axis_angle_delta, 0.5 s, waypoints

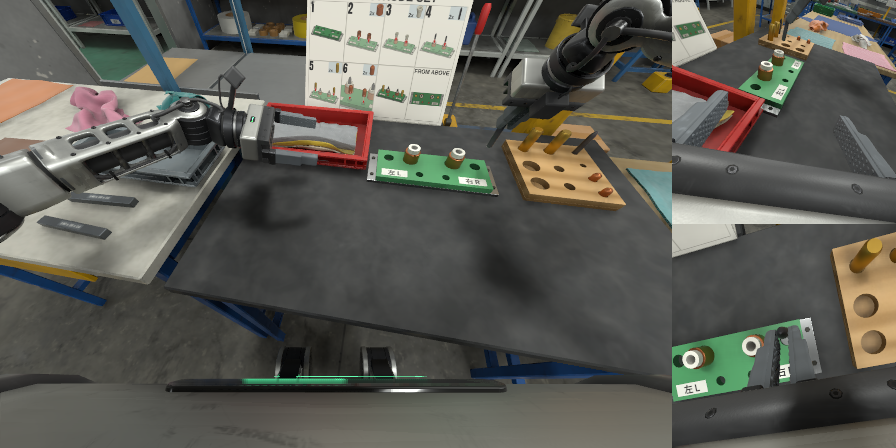R 534 -341 958, 46 -8 -88, -17 -99 0, 11. L 504 51 938, 7 -98 -21, -100 -7 0, 110. Base. Head 0 55. Camera 112 0 1204, 57 0 -82, 0 -100 0

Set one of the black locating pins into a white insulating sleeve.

right position: 1.6 15.9 -0.7; rotation: 0.99 0.04 0.10 0.5; gripper: 0.7
left position: 0.0 0.0 0.0
base: 0.0 0.0 0.0
